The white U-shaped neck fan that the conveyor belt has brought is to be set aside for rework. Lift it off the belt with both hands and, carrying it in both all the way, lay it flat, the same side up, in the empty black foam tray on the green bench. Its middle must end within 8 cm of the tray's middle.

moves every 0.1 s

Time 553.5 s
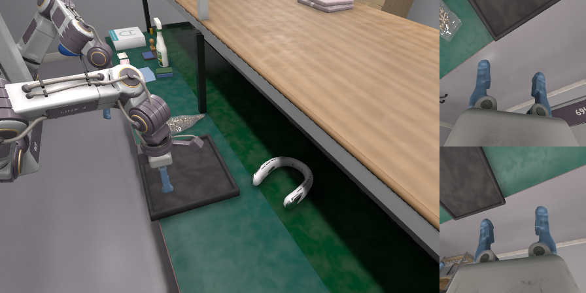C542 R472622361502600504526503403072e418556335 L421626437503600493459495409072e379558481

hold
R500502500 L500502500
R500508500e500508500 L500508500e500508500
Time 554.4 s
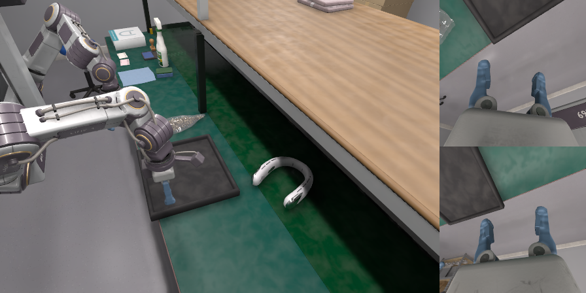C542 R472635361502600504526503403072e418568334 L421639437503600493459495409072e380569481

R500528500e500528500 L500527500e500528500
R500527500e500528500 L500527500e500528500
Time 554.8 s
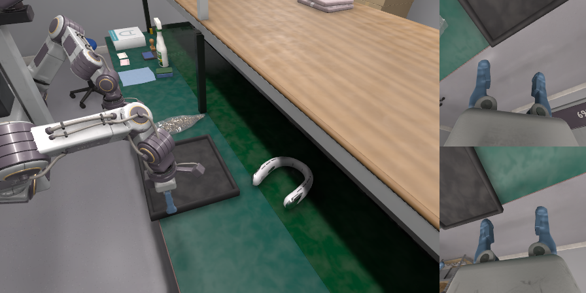C542 R472644361502600504526503403072e418577334 L421648437503600493459495409072e380578481

R500514500e498518502 L500514500e497517499
hold
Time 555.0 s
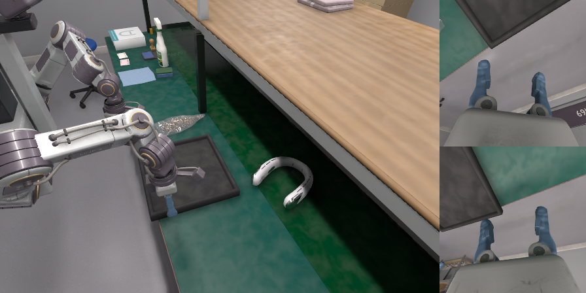C542 R472647361502600504526503403072e418580335 L421651437503600493459495409072e379582481

hold
hold
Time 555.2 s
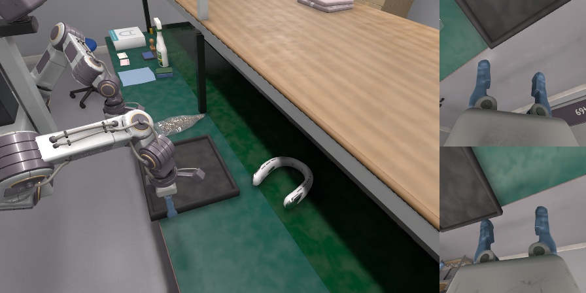C542 R472647361502600504526503403072e418581335 L421651437503600493459495409072e379583481

hold
hold
R503502507501498498500 L505502504500499498500
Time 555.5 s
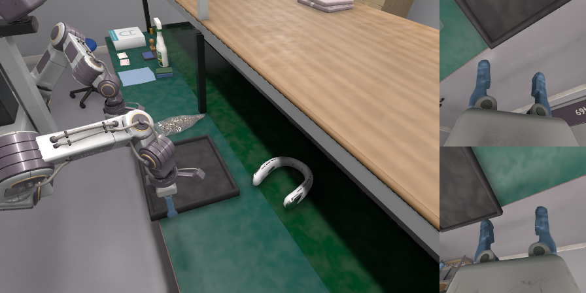C542 R472647361502600504526503403072e418581335 L421651437503600493459495409072e379583481

R506504515502496495500 L512503509499497496500
R511506526504492492500 L521505517499494493500
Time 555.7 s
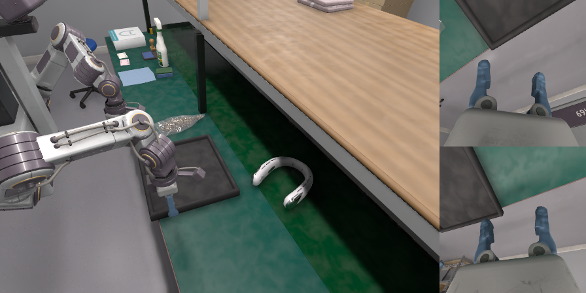C542 R472647363504600505527503404072e418581335 L422651438505600493460495409072e379583481

R515508535505490489500 L528507523498492490500
R518511544507487486500 L534509528498490488500
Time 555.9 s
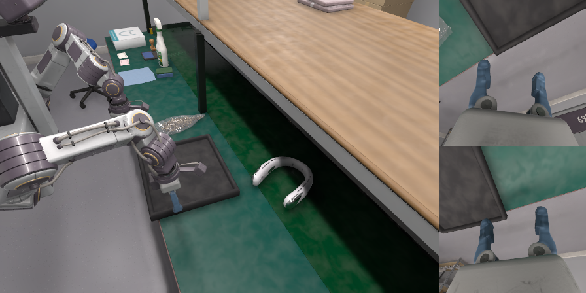C542 R475649367509599507532504405072e419582335 L426652441509599492463496407072e379584483

R520512550508486484500 L538510532498489486500
R521512554509484483500 L541510534498488485500
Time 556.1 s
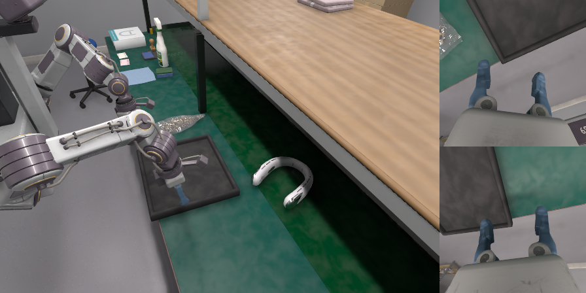C542 R478651375516598512540504408072e421584336 L432654446517598492468497405072e379586486

R522512555509484483500 L542510535497488484500
R522512555509484482500 L542510535497488484500
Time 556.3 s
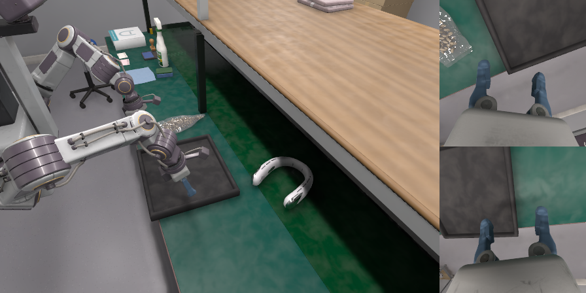C542 R481653384524595518548504413072e424585337 L439656451525596492475498403072e380588489

R522512555509484482500 L542510535497488484500
R522511556509484482500 L542510536498487484500
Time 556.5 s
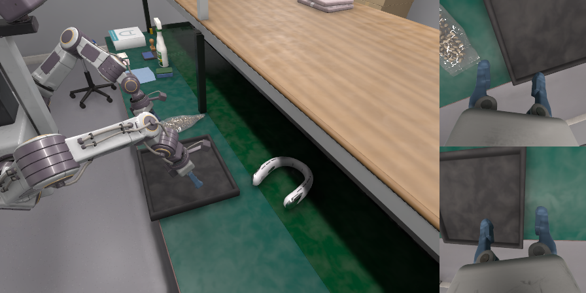C542 R485655393531592524556503417072e426587340 L446657457534594492481498402072e380590492

R522511556509484482500 L542509536498487484500
R522511556509484482500 L543509536498487484500
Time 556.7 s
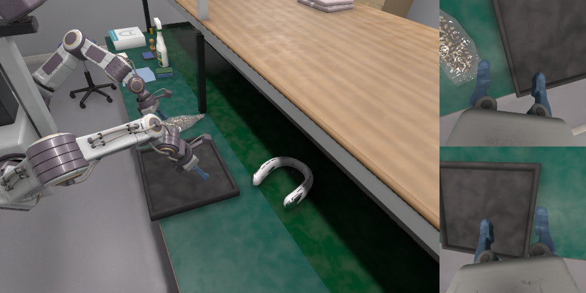C542 R489657401537588531564501423072e429589343 L453659462542591493488498401072e381593494

R521512556509484482500 L542509536497487484500
R521512555509484482500 L542509536497488484500
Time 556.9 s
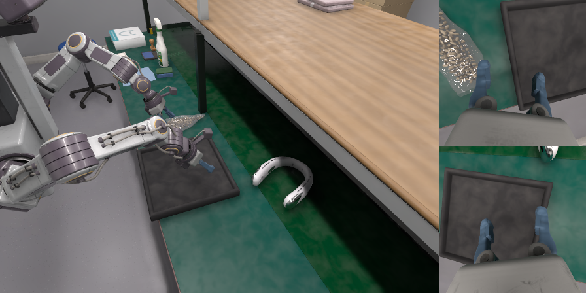C542 R492658410542582539570498429072e432591347 L460660468549587495495498400072e382596495

R521511555509484482500 L542509536497488484500
R521511555509484482500 L542509536498488484500
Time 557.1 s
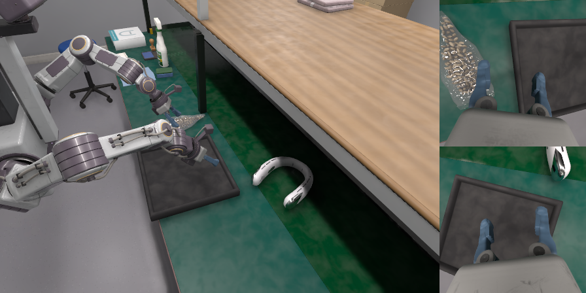C542 R496660419546576546576494435072e435595351 L466662474557582497501496400072e383599497

R521511554509484482500 L541509535498488484500
R519510551508485483500 L539508533498488485500
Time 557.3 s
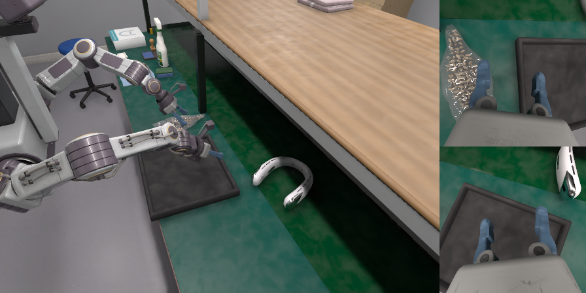C542 R500662428548569553580489442072e438599356 L473663479563577500507494400072e385603498

R516509545508486485500 L534507530498489486500
R513507536506489488500 L527506524498491489500
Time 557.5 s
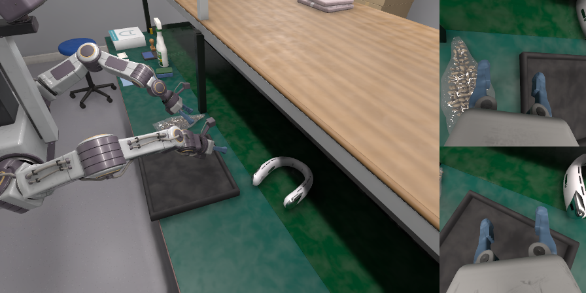C542 R502664436549563560584484448072e440603360 L479665484569572503513492401072e387607498

R510506527505492491500 L520504518499494491500
R506503516503495494500 L512502511
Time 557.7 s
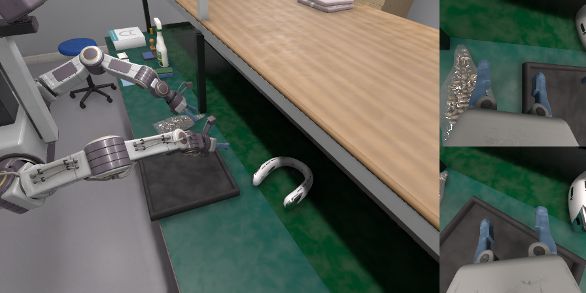C542 R504665441549559564585481452072e441607363 L483666488572569506517490402072e388609498

L506501505
hold
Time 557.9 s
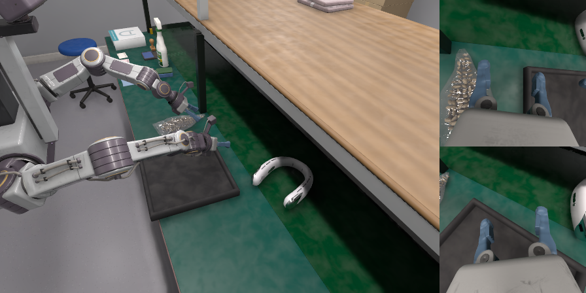C542 R505665443549557566586480453072e442608364 L484666489574567506517490402072e388610498

R500500501
hold
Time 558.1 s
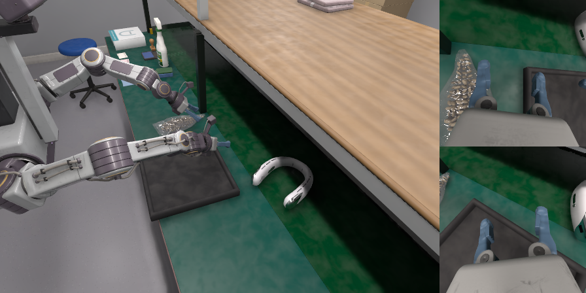C542 R505665443549556566586479453072e442608364 L484666489574567506518490402072e388610498

hold
R500500500 B503501497
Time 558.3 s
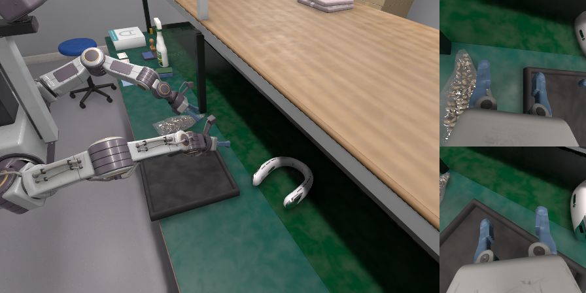C542 R505665443549556566586479453072e442608364 L484666489574567506518490402072e388610498

B511503487
B524507472
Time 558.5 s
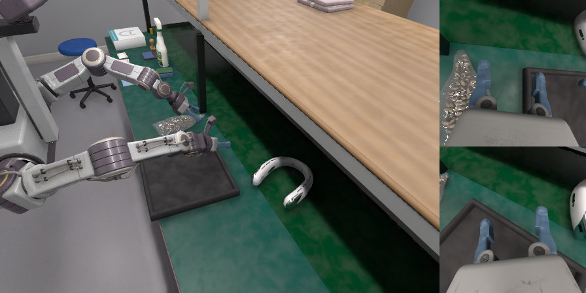C542 R506666442550556566585479452072e442608364 L486666488574567505516490402072e390610498

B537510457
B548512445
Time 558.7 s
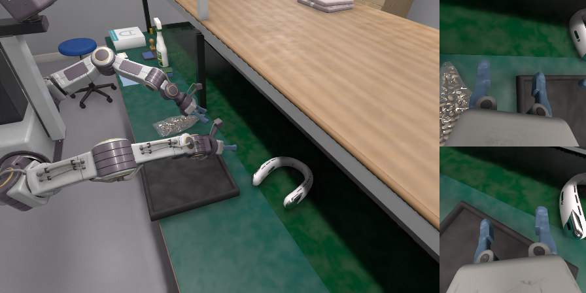C542 R514665437554556563583479447072e446608363 L496666485574567501511490401072e401610500

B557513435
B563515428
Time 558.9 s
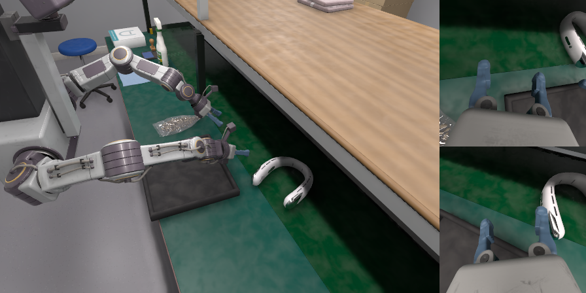C542 R525665430559556558578479440072e451608362 L512666478574567495502490401072e419610502

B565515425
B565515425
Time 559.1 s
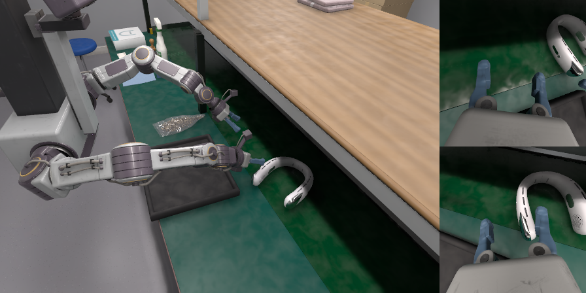C542 R538665419565556551571479432072e457608359 L531666469573567487491490401072e440610502

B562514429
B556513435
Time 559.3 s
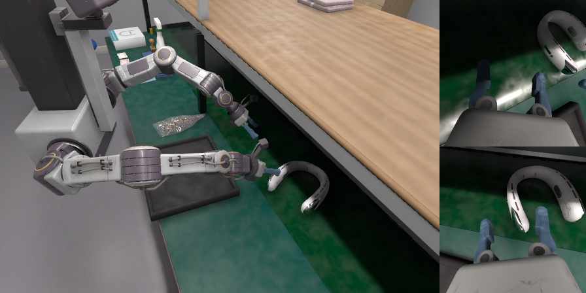C542 R550665407570556544563479425072e462608356 L547666457571567479481490402072e461610500

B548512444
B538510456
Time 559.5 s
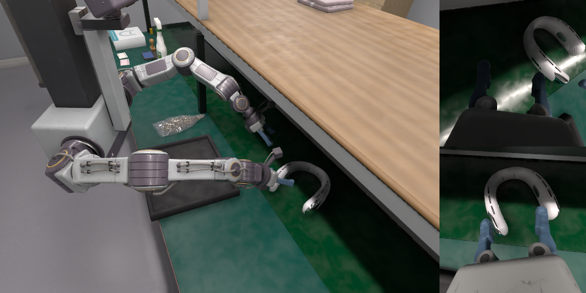C542 R558665396574556538557479420072e466608353 L560666447569567473473490404072e477610497

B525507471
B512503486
